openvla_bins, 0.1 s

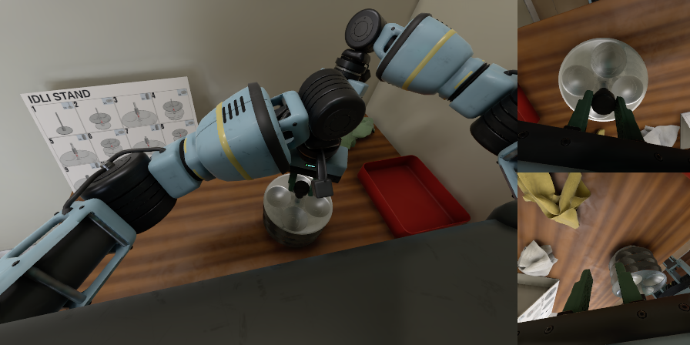R 170 -132 544, -28 78 56, 74 55 -39, 35. L 94 32 440, 0 59 81, -96 -23 17, 32. Base. Camera 563, 0 -60 -80

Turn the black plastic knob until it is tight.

128 128 128 128 128 128 81 128 128 128 127 130 131 0 128 128 128
